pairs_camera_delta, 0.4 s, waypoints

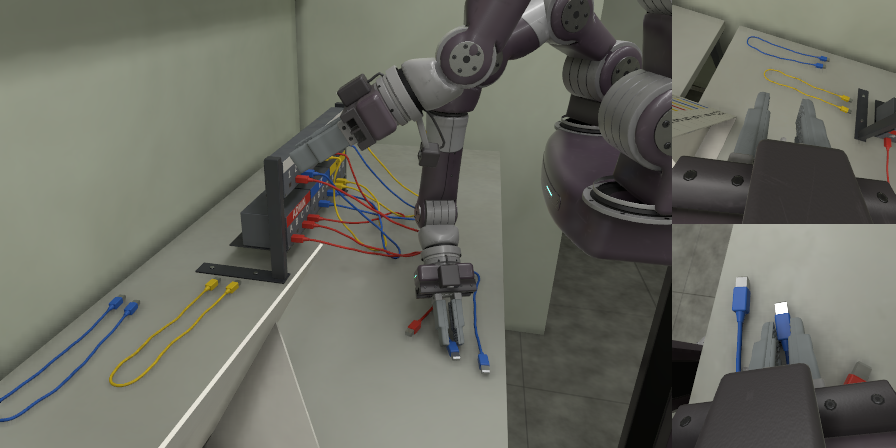R 191 190 893, 5 94 -34, -100 4 -5, 14. L -39 -89 686, -83 46 31, 12 -40 91, 28. Base. Camera 563, -1 -91 -41

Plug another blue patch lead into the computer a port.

R: position x=+1 y=-19 z=-9 rotation rx=+0.2 ry=+0.0 rz=-0.1 grip=-13 | L: position x=+0 y=+0 z=+0 | base forward=+0 left=+0 turn_left=+0.0
